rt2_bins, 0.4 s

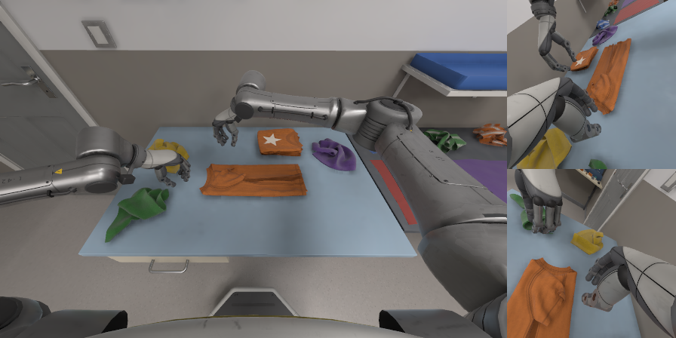R 647 99 922, -2 -6 -100, 38 92 -7, 25, tips 15 30 134, 25 71 135, 7 72 135, -11 71 132. L 491 257 883, 1 -1 -100, -70 72 -1, 24, tips 15 -31 134, 25 -71 135, 6 -71 135, -11 -71 131. Base. Head 0 48. Camera 134 2 1340, 67 0 -75, 0 -100 0

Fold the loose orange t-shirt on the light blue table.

0 130 156 111 122 131 132 182 128 128 128 128 128 128 128 128 128 128 128 128 136 115 121 122 124 90 182 128 128 128 128 127 128 128 127 128 128 128 128 128 128 128 128 128
